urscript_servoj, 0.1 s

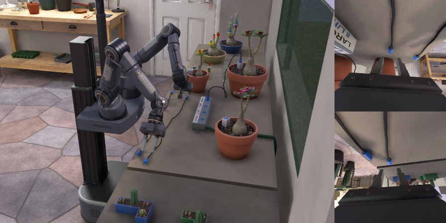R joints 17 23 -8 111 -81 57 -50, 372 -524 56, -8 -70 -71, 99 -11 0, 36. L joints -13 50 25 101 -66 95 -23, 431 145 56, 7 70 -71, -100 10 0, 36. Torso joints 473. Base. Camera 749 -1790 933, -20 87 -46, 98 22 0
servoj([0.2956, 0.4020, -0.1347, 1.9381, -1.4181, 1.0006, -0.8766]) # right
rq_move(171) # right
servoj([-0.2306, 0.8739, 0.4282, 1.7615, -1.1568, 1.6522, -0.4070]) # left
rq_move(171) # left
set_torso([0.473])
set_base([0.000, 0.000, 0.0000])

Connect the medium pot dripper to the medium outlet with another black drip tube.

servoj([0.3336, 0.4466, -0.1609, 1.9440, -1.4909, 0.9261, -0.8222]) # right
rq_move(185) # right
servoj([-0.2035, 0.8994, 0.4029, 1.7865, -1.1922, 1.6034, -0.3844]) # left
rq_move(185) # left
